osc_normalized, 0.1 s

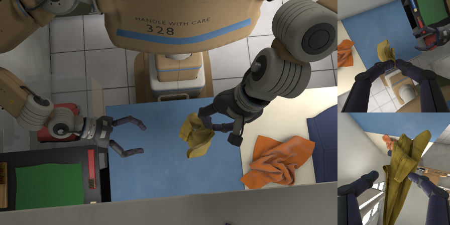R 361 -153 1108, 24 85 -46, -96 16 -21, 55, tips 0 -36 146, 0 35 146. L 355 36 1345, 24 -30 -92, -37 -91 19, 0, tips 0 10 145, 0 -5 144. Base. Camera 395 -70 1972, -12 1 -99, 8 100 0

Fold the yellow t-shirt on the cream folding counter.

[-0.013, 0.004, 0.002, 0.023, 0.049, -0.030, 0.12, 0.000, 0.000, 0.000, 0.000, 0.000, 0.000, 0.002, -0.001, 0.002, 0.022, -0.025, -0.079, 1.00, 0.000, 0.000, 0.000, 0.000, 0.000, 0.000, 0.000, 0.000, 0.000]
